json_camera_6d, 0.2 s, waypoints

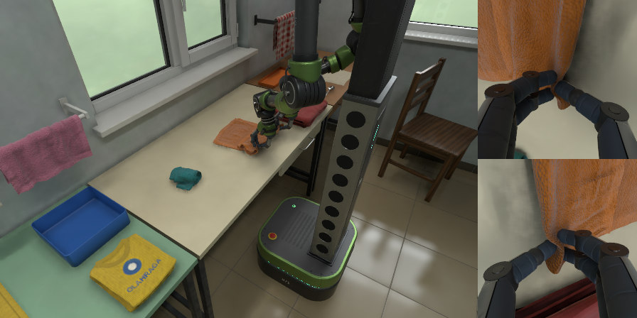R 206 -164 1459, -30 59 75, -76 -62 18, 0, tips 0 -9 143, 12 8 145, -12 7 145. L 90 -66 1341, -30 59 75, 74 64 -21, 0, tips 0 6 142, 12 -9 145, -12 -10 145. Base. Camera 979, -3 -78 -62
{"right": {"position": [0.206, -0.164, 1.459], "rotation": [-0.572, 0.518, -0.636, -0.763, -0.621, 0.179], "gripper": 0.000, "thumb": [0.000, -0.009, 0.143], "index": [0.012, 0.008, 0.145], "middle": [-0.012, 0.007, 0.145]}, "left": {"position": [0.090, -0.066, 1.341], "rotation": [0.607, -0.488, 0.627, 0.735, 0.644, -0.211], "gripper": 0.000, "thumb": [0.000, 0.006, 0.142], "index": [0.012, -0.009, 0.145], "middle": [-0.012, -0.010, 0.145]}, "base": [0.000, 0.000, 0.000]}

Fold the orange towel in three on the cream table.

{"right": {"position": [0.209, -0.168, 1.452], "rotation": [-0.571, 0.518, -0.636, -0.751, -0.643, 0.150], "gripper": 0.000, "thumb": [0.000, 0.012, 0.132], "index": [0.012, -0.009, 0.136], "middle": [-0.012, -0.009, 0.137]}, "left": {"position": [0.095, -0.069, 1.332], "rotation": [0.578, -0.515, 0.633, 0.747, 0.646, -0.157], "gripper": 0.000, "thumb": [0.000, -0.013, 0.131], "index": [0.012, 0.008, 0.137], "middle": [-0.012, 0.008, 0.137]}, "base": [0.000, 0.000, 0.000]}
